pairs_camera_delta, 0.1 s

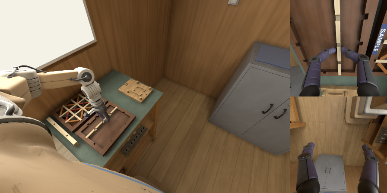R 450 275 222, 0 66 75, -85 -39 34, 126, tips 0 -74 146, 0 74 147. L -238 130 761, 3 69 73, -83 -38 40, 12, tips 0 14 146, 0 -15 146. Base. Head 31 49. Camera 692, 0 -66 -75

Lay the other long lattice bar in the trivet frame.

R: position x=+0 y=+0 z=+0 rotation rx=+0.1 ry=+0.0 rz=+0.0 | L: position x=-4 y=-6 z=-17 rotation rx=+0.0 ry=+0.0 rz=-0.1 grip=+1 thumb thumb_x=+0 thumb_y=+1 thumb_z=+0 index index_x=+0 index_y=+0 index_z=+0 | base forward=+0 left=+0 turn_left=+0.0
